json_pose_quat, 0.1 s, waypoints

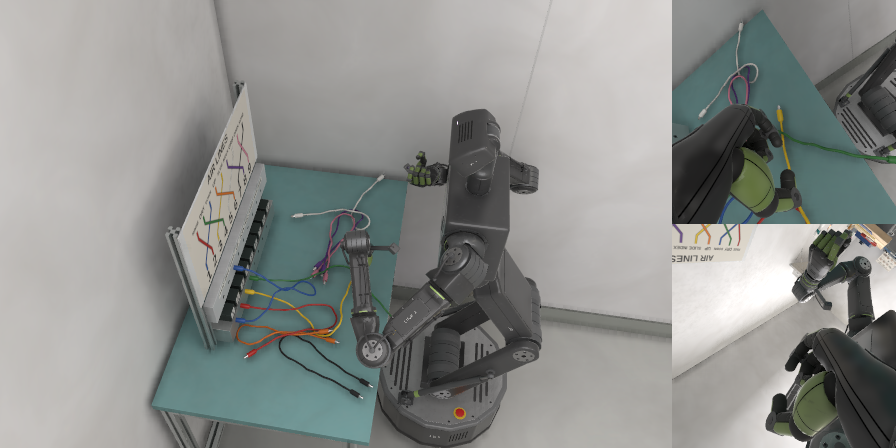R 200 -234 318, 16 10 98, 32 94 -15, 17, tips 17 24 107, 17 69 108, 6 44 74, -10 40 66, -21 39 59. L 306 116 164, -4 24 -97, -2 97 24, 17, tips 16 -25 107, 17 -69 107, 7 -44 74, -10 -40 66, -21 -39 60. Base. Camera 179 1235 1746, 12 -63 -77, -99 -17 -2
{"right": {"position": [0.200, -0.234, 0.318], "rotation": [0.982, -0.065, 0.070, -0.165], "gripper": 0.017, "thumb": [0.017, 0.024, 0.107], "index": [0.017, 0.069, 0.108], "middle": [0.006, 0.044, 0.074], "ring": [-0.010, 0.040, 0.066], "little": [-0.021, 0.039, 0.059]}, "left": {"position": [0.306, 0.116, 0.164], "rotation": [0.021, 0.011, -0.992, -0.120], "gripper": 0.017, "thumb": [0.016, -0.025, 0.107], "index": [0.017, -0.069, 0.107], "middle": [0.007, -0.044, 0.074], "ring": [-0.010, -0.040, 0.066], "little": [-0.021, -0.039, 0.060]}, "base": [0.000, 0.000, 0.000]}

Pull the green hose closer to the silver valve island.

{"right": {"rotation": [0.982, -0.065, 0.071, -0.165], "gripper": 0.018, "index": [0.017, 0.070, 0.108]}, "left": {"position": [0.273, 0.105, 0.107], "rotation": [0.021, -0.152, -0.977, -0.147], "thumb": [0.016, -0.024, 0.107]}, "base": [0.000, 0.000, -0.001]}
